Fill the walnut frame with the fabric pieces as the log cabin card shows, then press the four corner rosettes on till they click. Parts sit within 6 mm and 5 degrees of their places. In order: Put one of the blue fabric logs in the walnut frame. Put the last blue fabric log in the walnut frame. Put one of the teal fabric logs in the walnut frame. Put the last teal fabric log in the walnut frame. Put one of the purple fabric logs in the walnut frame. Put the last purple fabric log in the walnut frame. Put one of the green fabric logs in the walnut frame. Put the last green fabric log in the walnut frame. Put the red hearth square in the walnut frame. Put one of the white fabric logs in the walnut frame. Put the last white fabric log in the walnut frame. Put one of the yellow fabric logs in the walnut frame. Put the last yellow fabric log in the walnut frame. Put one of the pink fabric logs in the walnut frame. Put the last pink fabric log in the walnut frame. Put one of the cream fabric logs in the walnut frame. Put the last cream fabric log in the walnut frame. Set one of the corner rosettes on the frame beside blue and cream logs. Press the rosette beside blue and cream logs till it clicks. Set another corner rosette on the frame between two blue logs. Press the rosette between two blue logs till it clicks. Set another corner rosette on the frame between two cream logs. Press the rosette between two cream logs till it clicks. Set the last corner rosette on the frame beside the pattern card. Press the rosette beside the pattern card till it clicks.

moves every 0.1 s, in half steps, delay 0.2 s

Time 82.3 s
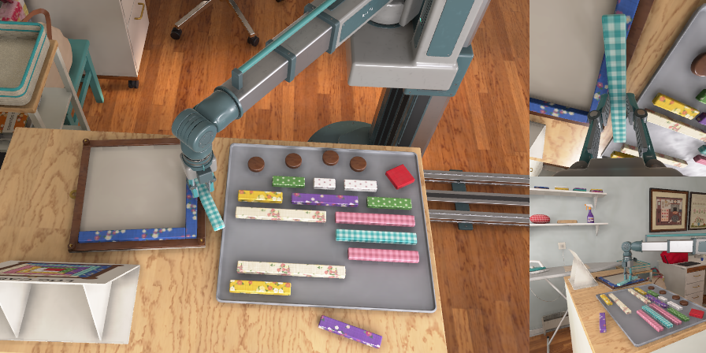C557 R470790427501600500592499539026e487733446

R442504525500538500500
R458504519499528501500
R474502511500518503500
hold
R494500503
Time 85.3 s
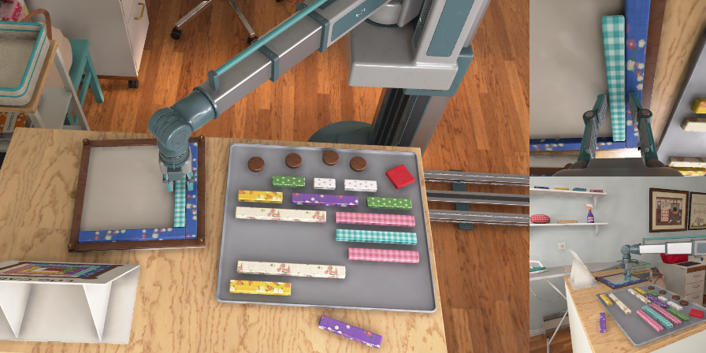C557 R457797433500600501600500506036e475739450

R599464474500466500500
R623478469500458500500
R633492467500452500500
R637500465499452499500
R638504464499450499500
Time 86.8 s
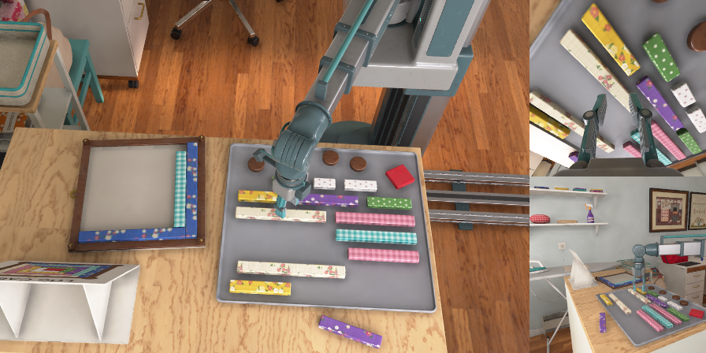C557 R523791416500600500565500576036e536734438

R637504465501452499500
R637506465500452497500
R640506465500452497500
R633504467499454499500
R619504470499458499500
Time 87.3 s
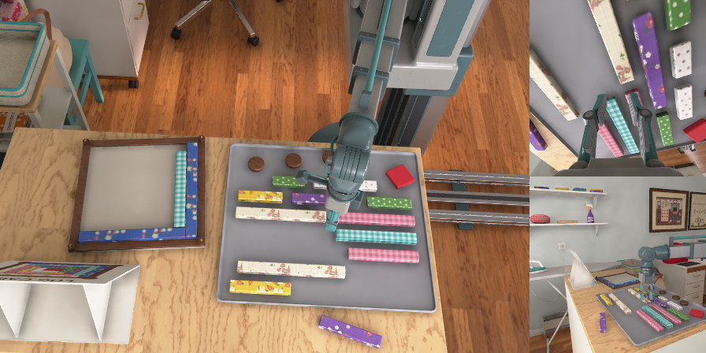C557 R553792408499600500532500595036e560735432

R591502477500468500500
R560502484501478499500
R535500491
hold
R507500498499498499500
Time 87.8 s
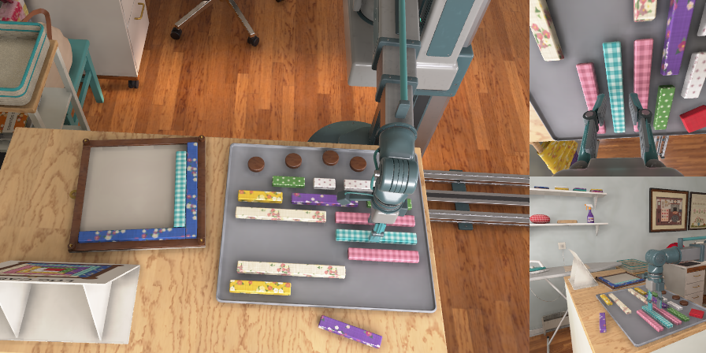C557 R575793402499600500506500600036e578735427

hold
hold
hold
hold
hold
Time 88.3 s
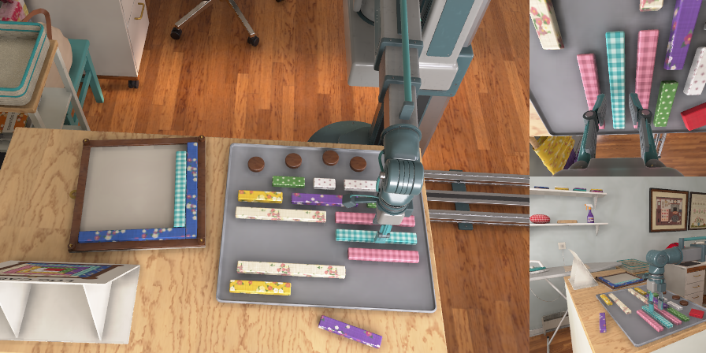C557 R578793402500600500504500600036e580735427

R499518501
R499532501
R499538501
R499530499
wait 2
R500502500
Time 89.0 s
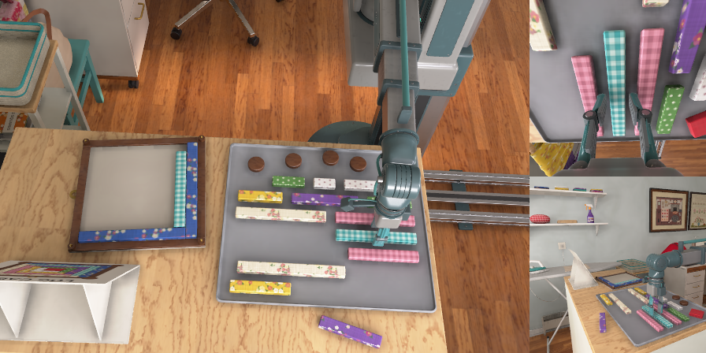C557 R577798402500600500504500600036e580740427

R500500500500500500484
hold
hold
hold
hold
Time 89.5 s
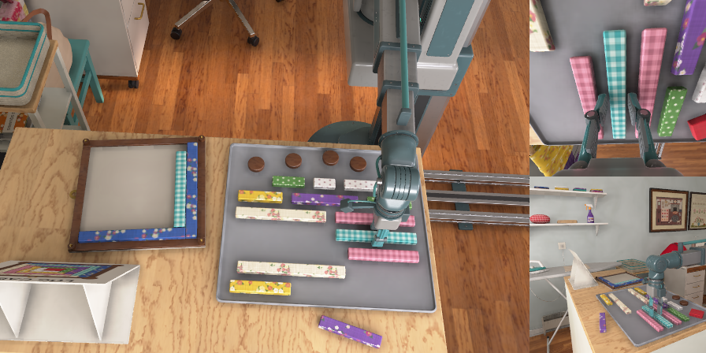C557 R577798402500600500504500600028e579740427

hold
R500498500500500500490
R500480500500500500490
R494460500500500500490
R469440502
R435434503500498500500
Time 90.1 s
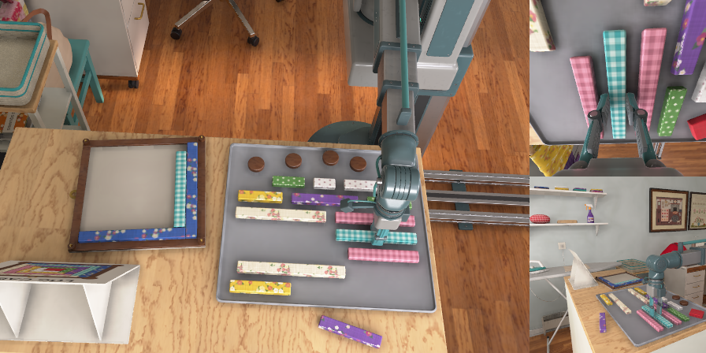C557 R577798402500600500504500600026e579740427

R398448505
R373468506
R360488505501498501500
R354498506
R352504506501496501500
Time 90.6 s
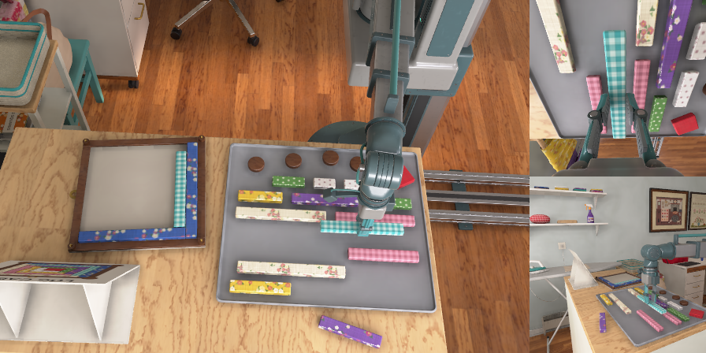C557 R564787402501600500503500600026e568731427

R352504506
R353504507499496501500
R353504507
R353506507
R352506506500498500500
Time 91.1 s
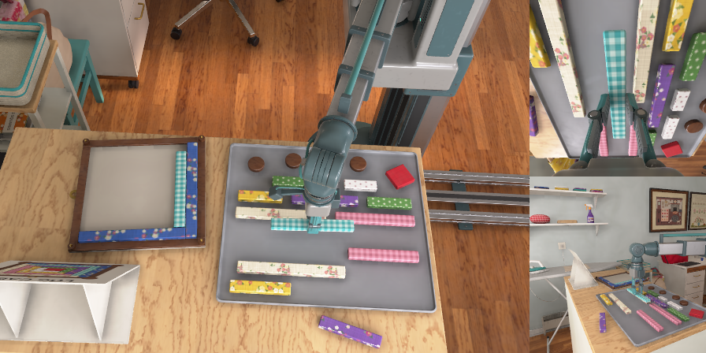C557 R535787403501600500501500600026e543731427

R352506506501496501500
R352504506
R354504506
R354504506500498500500
R353504507500498500500
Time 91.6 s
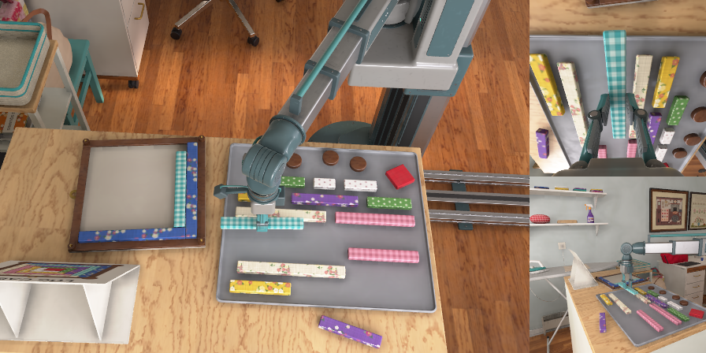C557 R505789405500600500499500600026e517732426

R353506507499496501500
R353506507
R353506507
R352504506500498500500
R352504506
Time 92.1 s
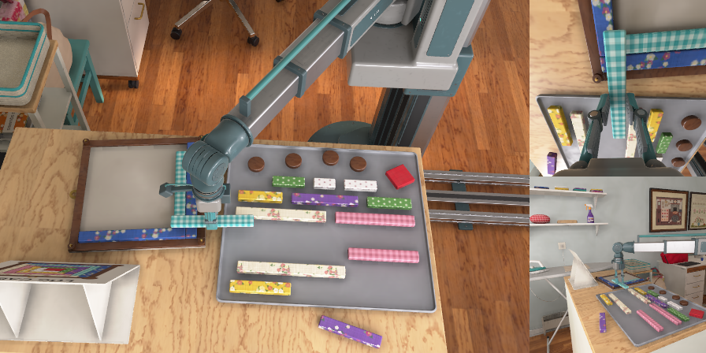C557 R476790406500600500497500600026e490733426

R352504506501496501500
R356506507
R369504505
R386504504500498500500
R418502504
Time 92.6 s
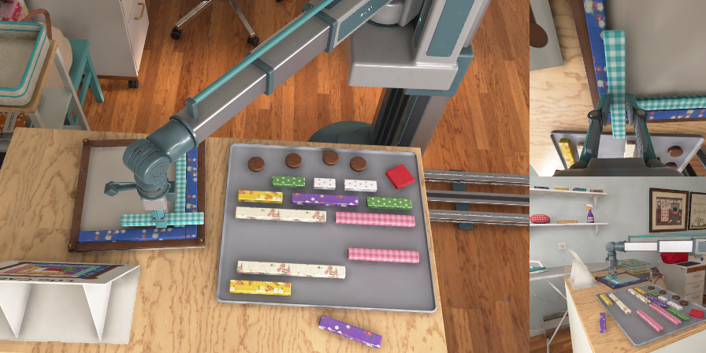C557 R446790407500600500495500600026e463734425

R449502502
R475500501
hold
hold
hold
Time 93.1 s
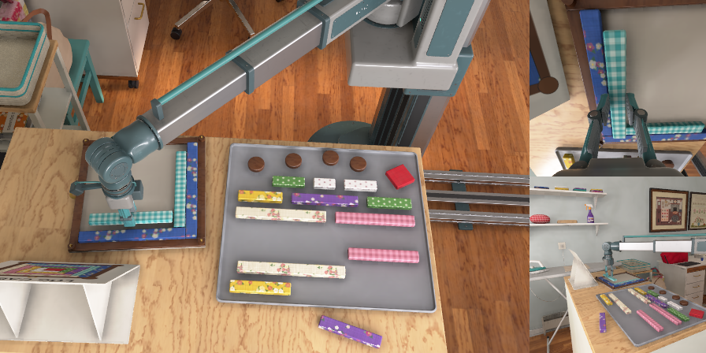C557 R430791408501600500494500600026e448734425

R500500500
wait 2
R501512499
R504524496
R505530494
R508530494
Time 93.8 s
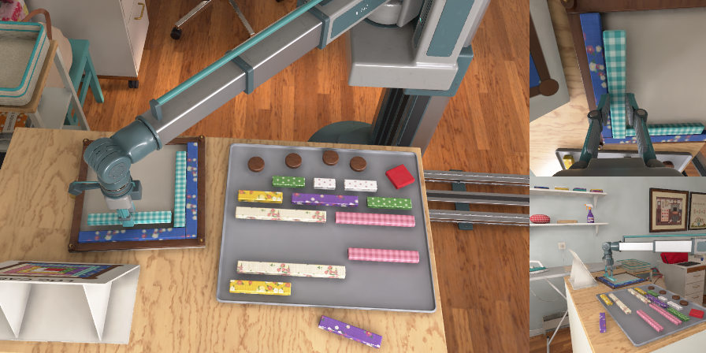C557 R429792408500600500494500600026e447734425

R507522495
R506516497
hold
R501504499
hold
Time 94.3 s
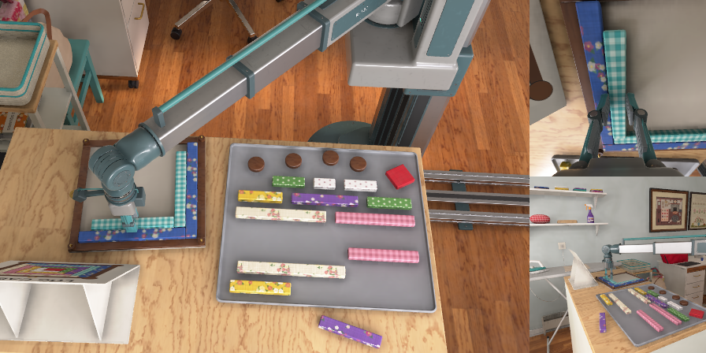C557 R431797407500600500494500600026e448739424

hold
R500500500499500501510
hold
hold
R500500500500500500500
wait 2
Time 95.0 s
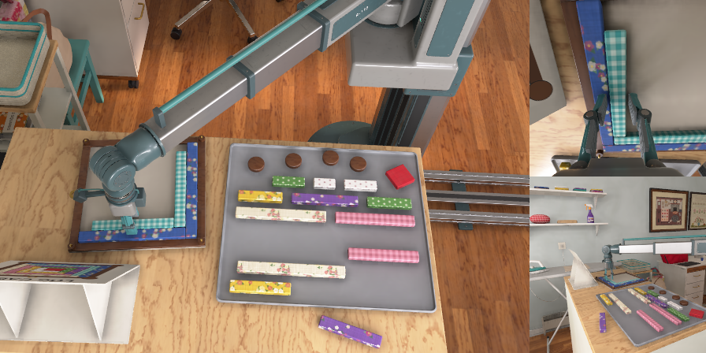C557 R431797407500600500494500600036e449739424

R503490500
R509472502
R533458505
R570454512500502500500
R607464519
R633480523500504500500
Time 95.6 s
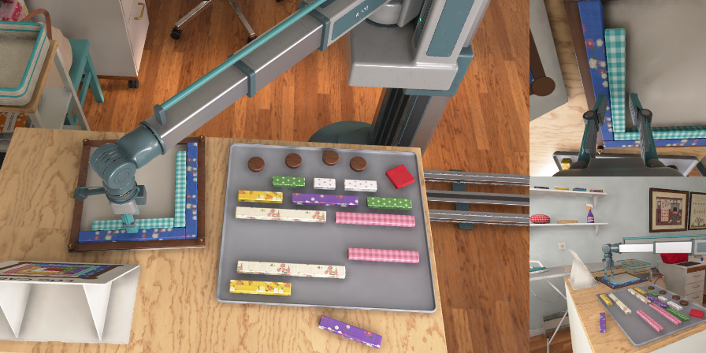C557 R432794407500600500494500600036e450737424

R644494526
R646502527500504500500
R647504525500504500500
R647506525
R647506525500504500500
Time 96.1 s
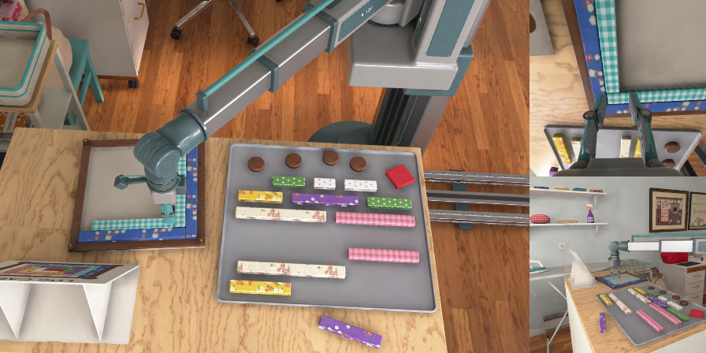C557 R457789411500600500496500600036e474733430

R647506525
R647506525501504499500
R647504525501504499500
R649504527
R647504528499504499500
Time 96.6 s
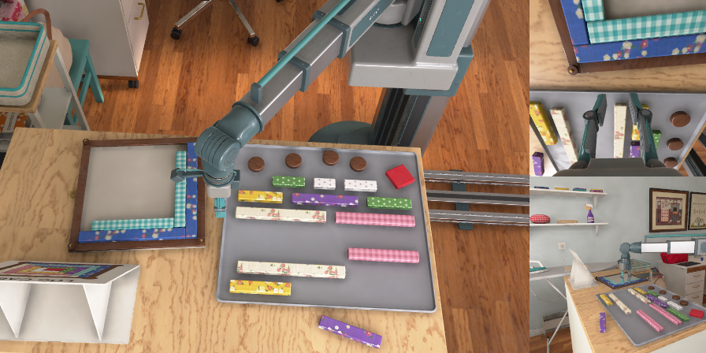C557 R486791416499600500498500600036e501734436

R647506528499504499500
R647506525
R647506525501504499500
R647506525
R640504524501504499500
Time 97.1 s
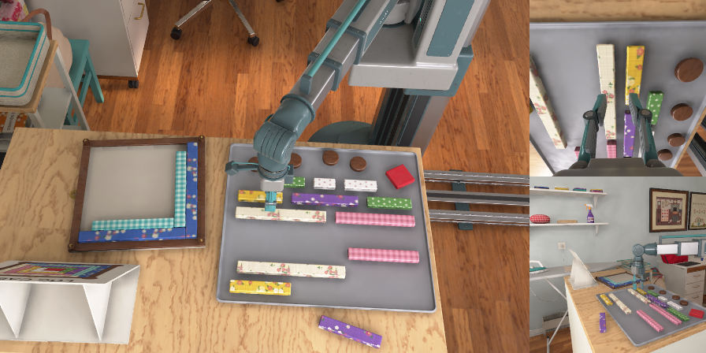C557 R516792421499600500501500600036e528735443

R627504524
R600502518
R567502512499502499500
R537502507
hold
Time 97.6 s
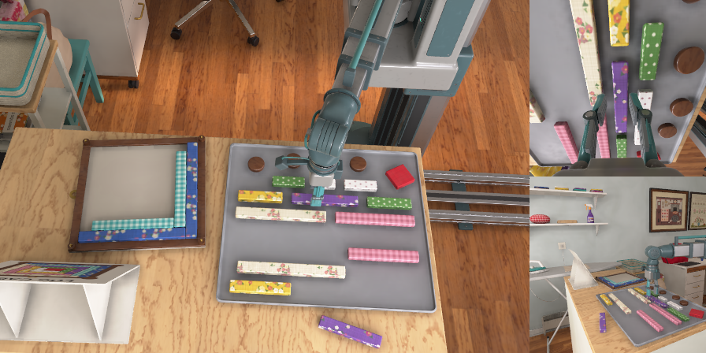C557 R543793426499600500503500600036e552735449

R507500501
R503500500
hold
hold
hold
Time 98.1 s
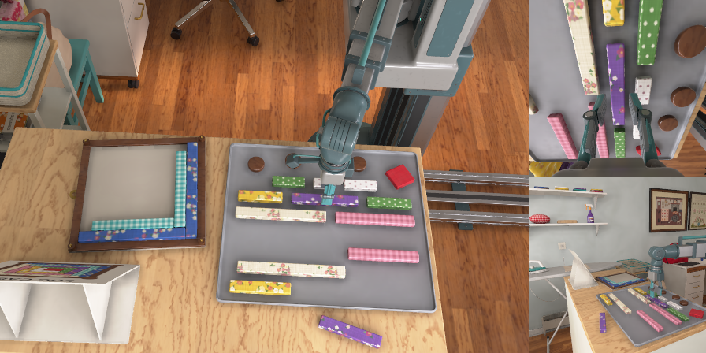C557 R548793427500600500504500600036e556735451

hold
R500516500
R500532500
R500536500
R500530500
hold
R500508500
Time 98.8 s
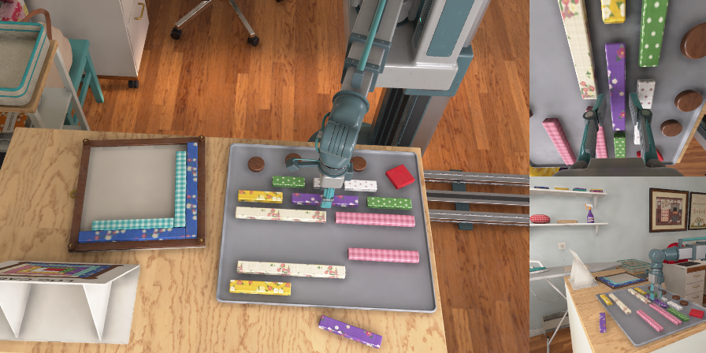C557 R548797427500600500504500600036e555738451

hold
R500502500500500500484
hold
hold
hold
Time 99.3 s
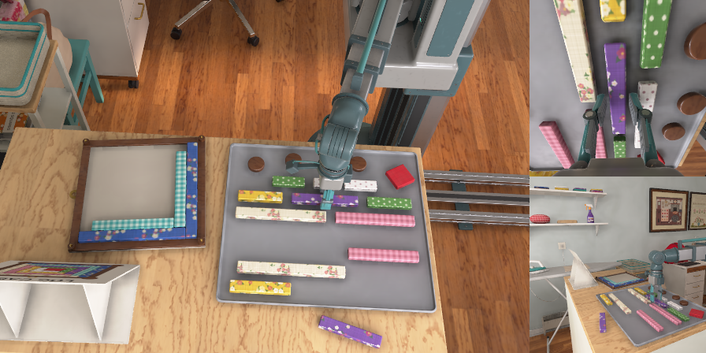C557 R548799427500600500504500600036e555740451

hold
hold
R500496500500500500490
R500480500500500500490
R494460500500502500490
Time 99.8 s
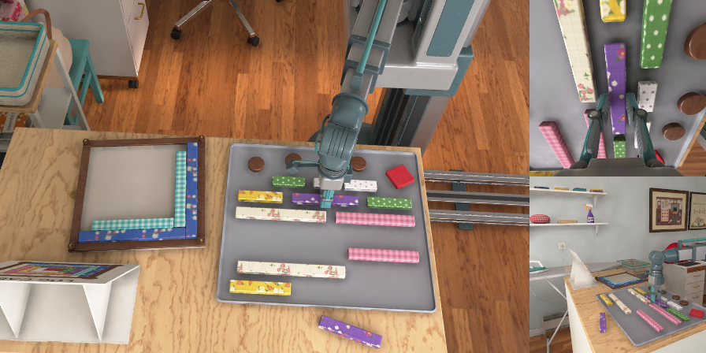C557 R548799427500600500504500600026e555740451

R472440501500512500500
R445432504500524500500
R417448505500536500500
R397470506500544500500
R388490507501548501500
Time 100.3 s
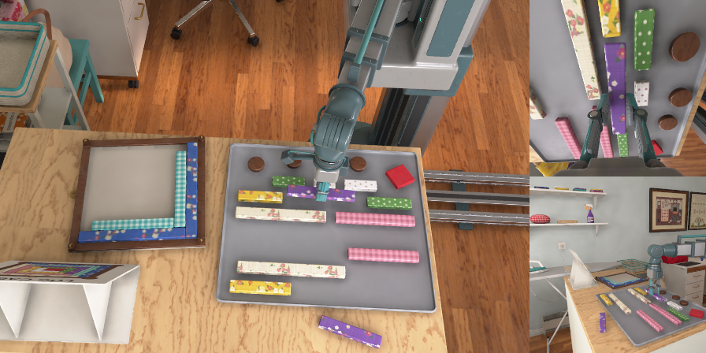C557 R543789427500600500511500599026e553734451

R384500508501548501500
R384504508501548501500
R384506508500550500500
R383506507500550500500
R383506507500550500500
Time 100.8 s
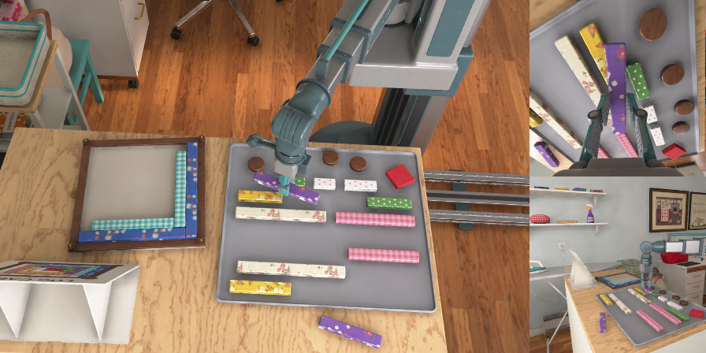C557 R523787429500600500540500592026e534731451

R383504507501550501500
R384504508501550501500
R384506508500550503500
R384506508499550501500
R384506508499550501500
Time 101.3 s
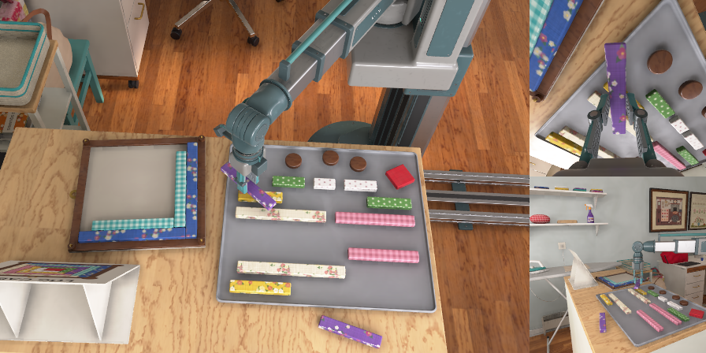C557 R499788430501600500569499573026e513732450

R383506507500550500500
R383506507501550501500
R383506507501548501500
R384506508501548501500
R386506510500548500500
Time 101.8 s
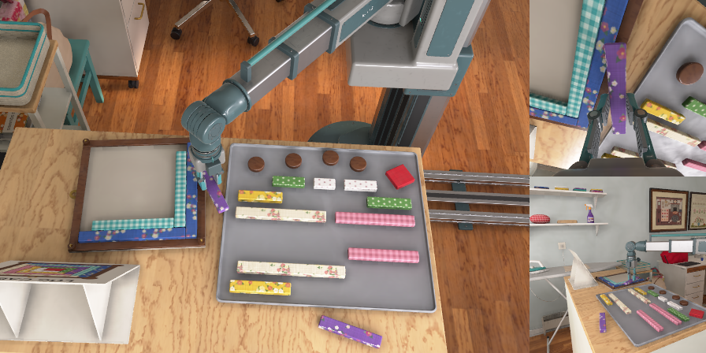C557 R474790432500600500591500541026e492733450

R396506508500544500500
R410504507499538501500
R434502505499528501500
R459502503499518501500
R480500501
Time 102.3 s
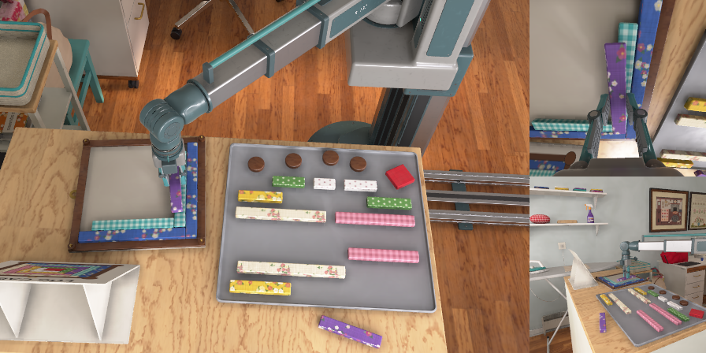C557 R453791433500600500599500512026e472734450

R492500500501504501500
hold
R500500500
hold
hold
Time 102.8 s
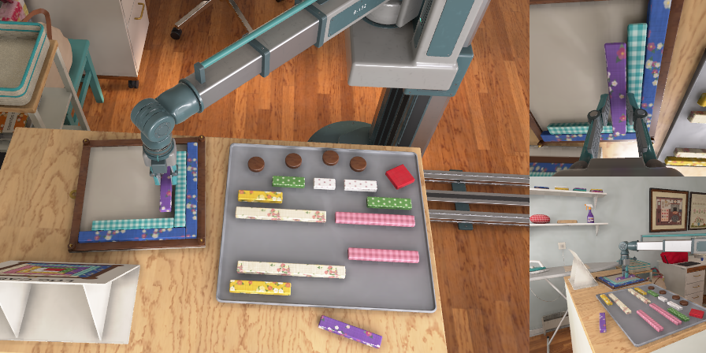C557 R449791434500600500600500506026e468734450

hold
R501512499
R504524496
R505530494
R507530493
R505522494
R504516496
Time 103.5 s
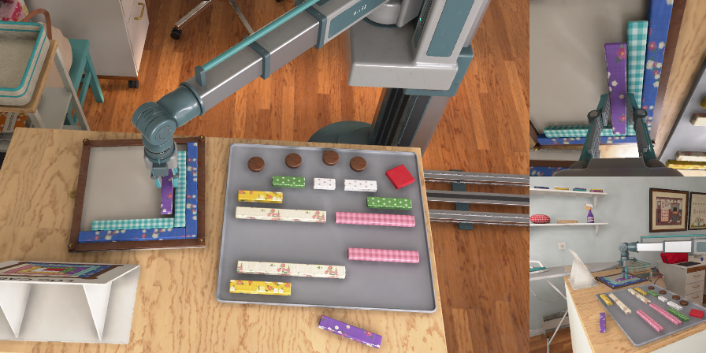C557 R449794433500600500600500506026e468737450

hold
R503504500
hold
hold
hold
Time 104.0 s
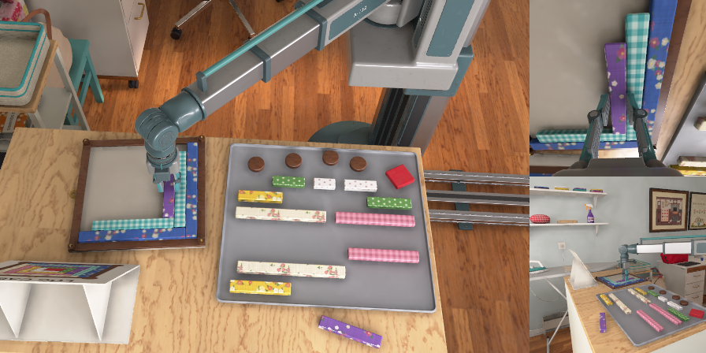C557 R450797432500600500600500506026e469739449

R500500500500500500510
hold
hold
hold
R501498499
R504482496
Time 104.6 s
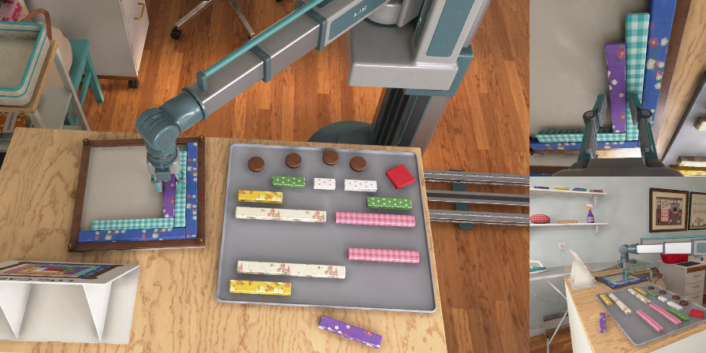C557 R450797432500600500600500506036e469739449

R512464489500496500500
R538454470500488500500
R565458446500478500500
R593472425500472500500
R605488414500468500500
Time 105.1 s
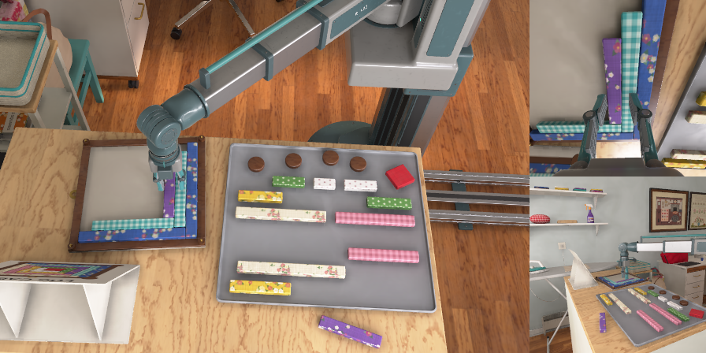C557 R452793431500600500600500508036e470736448

R612498410499466499500
R612502407499464499500
R613504405500464497500
R613506405501464499500
R614506407500464500500
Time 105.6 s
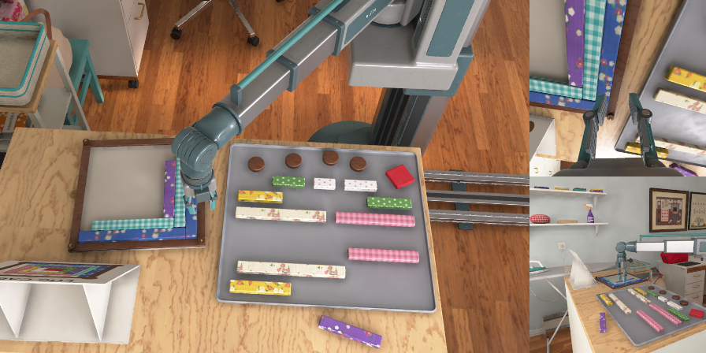C557 R474790413500600500595500532036e488733434

R613506408500464500500
R613506408499464499500
R613506408499464499500
R613506408499464499500
R613506408500464500500
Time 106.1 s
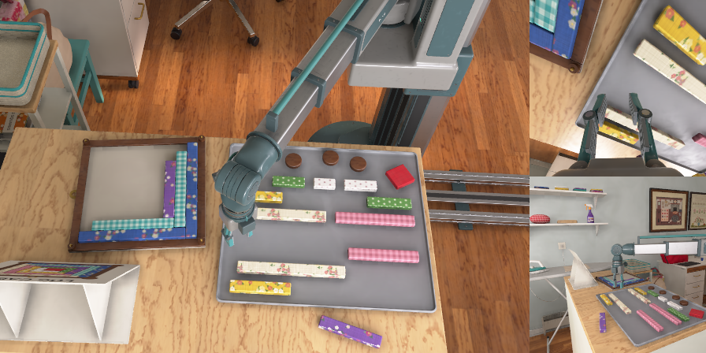C557 R497791394500600500584500554036e507734417

R613506408500466500500
R614506407500466500500
R614506407499464499500
R613504408499464499500
R613506408499464499500
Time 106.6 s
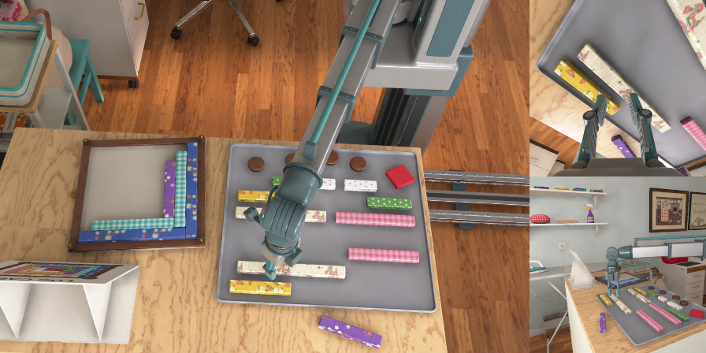C557 R519792375499600500568500573036e527735400

R613506408500464500500
R614506407500464500500
R610504408500466500500
R601504416500470500500
R587504428499474499500
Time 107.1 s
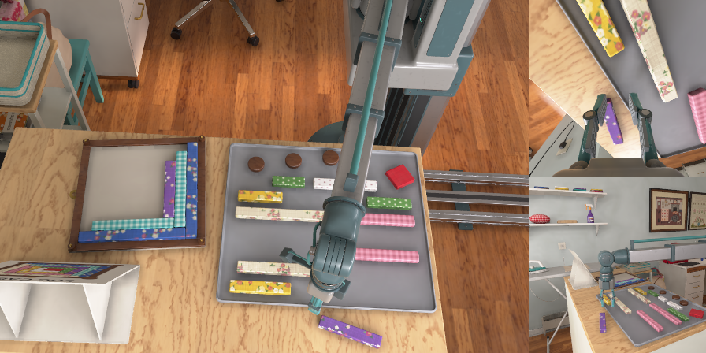C557 R542793356499600500548500588036e546736383

R563504449500480497500
R541502467
R519500485500494500500
hold
R504500498500498500500
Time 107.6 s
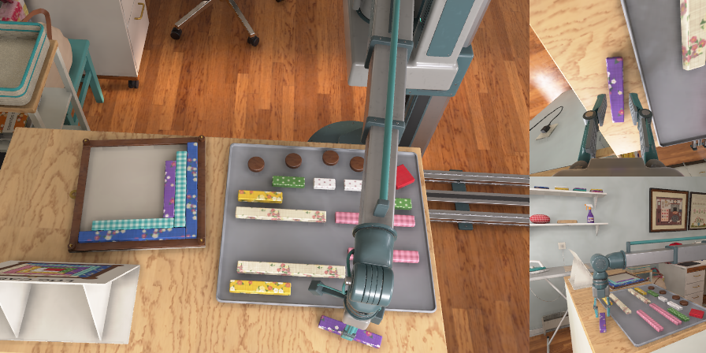C557 R556794345500600500534500594036e560737369

hold
R500500500
hold
hold
R500516500
R500532497
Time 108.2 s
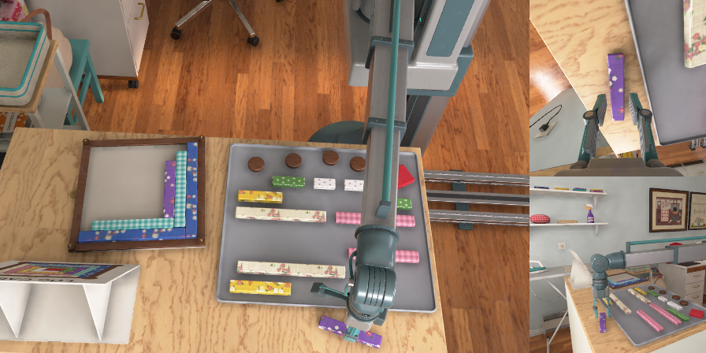C557 R557794344500600500533500594036e561737369

R500536497
R500530497
hold
hold
hold
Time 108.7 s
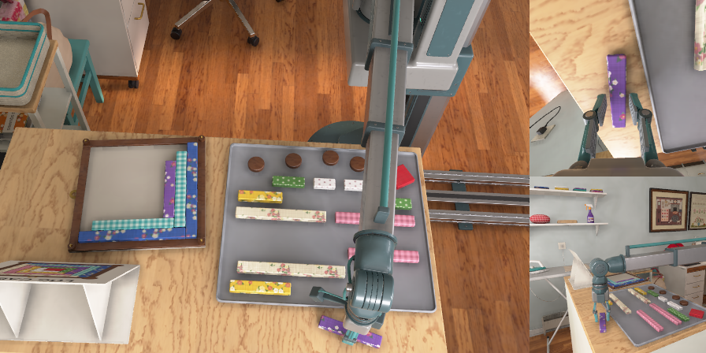C557 R557799344500600500533500594036e561741368

R500500500500500500484
hold
hold
hold
hold
hold
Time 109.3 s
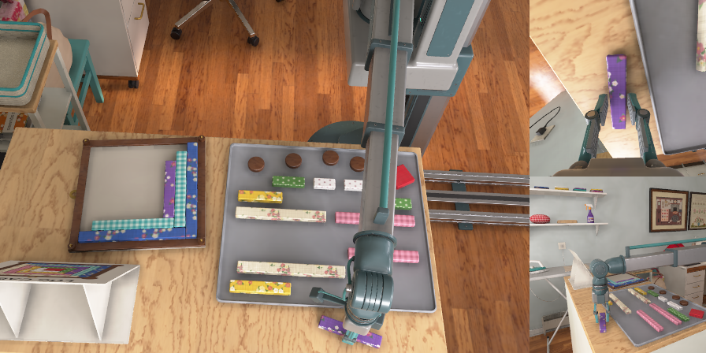C557 R557799344500600500533500594027e561742368

R500498500500500500490
R500480500500500500490
R497460503500500500490
R475436515500498500500
R448428531500496500500
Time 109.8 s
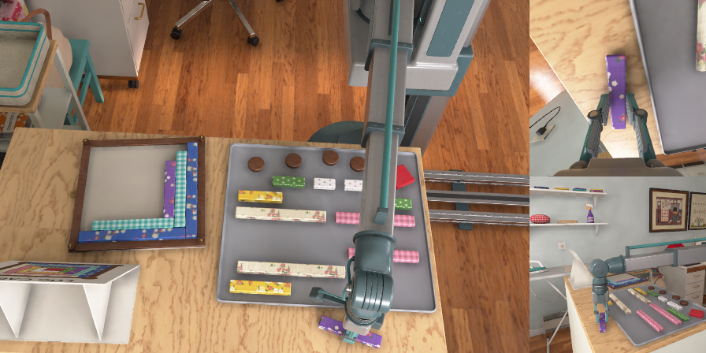C557 R557799344500600500533500594026e561741368

R414440547500492500500
R391464561500490500500
R377486567500490500500
R372498570500490500500
R372502570500490500500
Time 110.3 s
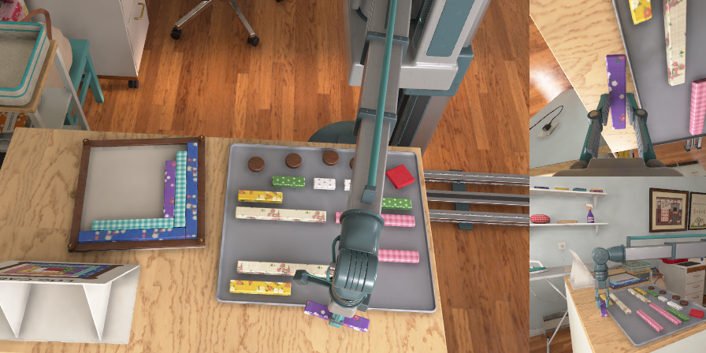C557 R548788349500600500530500595026e551731374

R373504571500488500500
R373504571500488500500
R373504571501488501500
R370504571500488503500
R370506571500488503500
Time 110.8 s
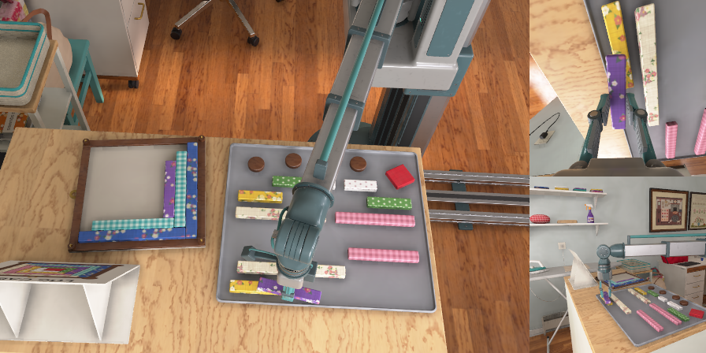C557 R521787364501600500522500597026e529731388

R370506571500488500500
R372506570500490500500
R372504570500490500500
R372504570501490501500
R373504571501488501500
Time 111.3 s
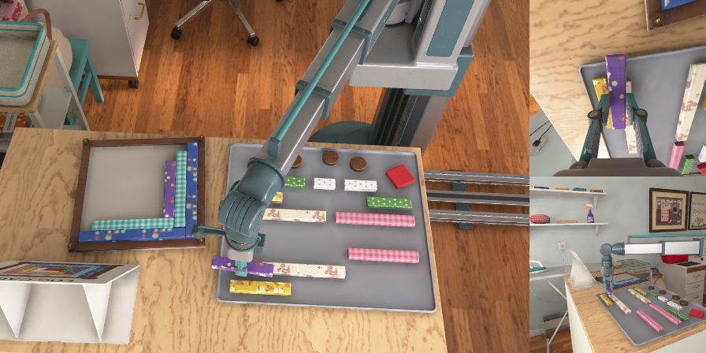C557 R495788378501600500514500599026e506732401

R373506571501488501500
R373506571500488500500
R370506571500488500500
R370506571500488500500
R370506571500488500500
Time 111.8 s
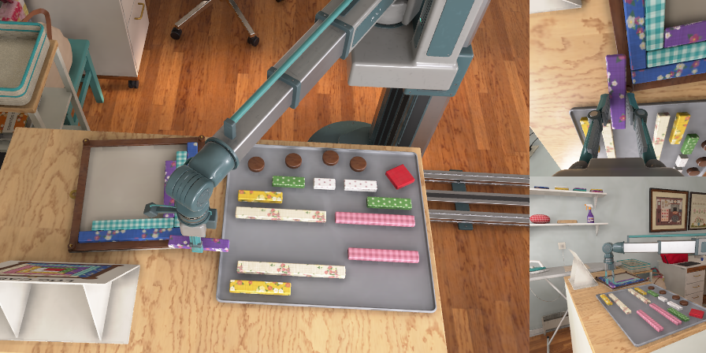C557 R472789391500600500507500600026e484733413

R372504570499490501500
R375504570500490503500
R386504564501490501500
R401504556501490501500
R428504540
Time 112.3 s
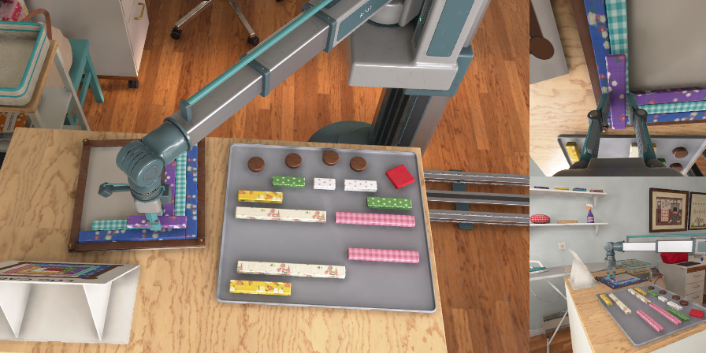C557 R443790407500600499499501600026e460734425

R455502526
hold
hold
hold
hold
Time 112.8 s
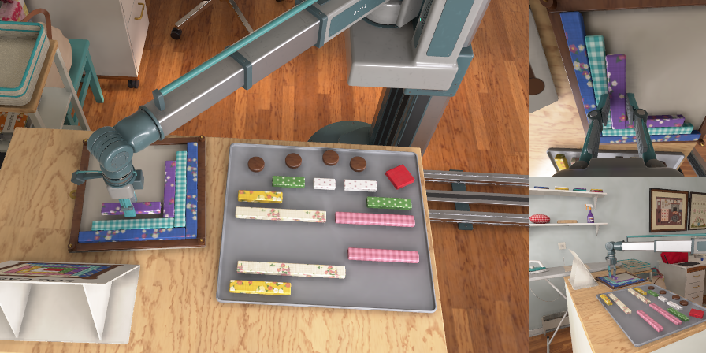C557 R429791415500600500494500600026e448734431

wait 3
R501512499
R503522497
R504530496
R505528494
R505522494
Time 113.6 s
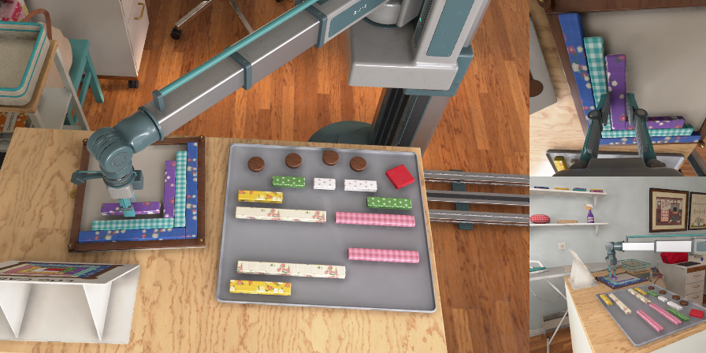C557 R429792415500600500494500600026e448735431

R504516496
hold
R501504499
hold
hold
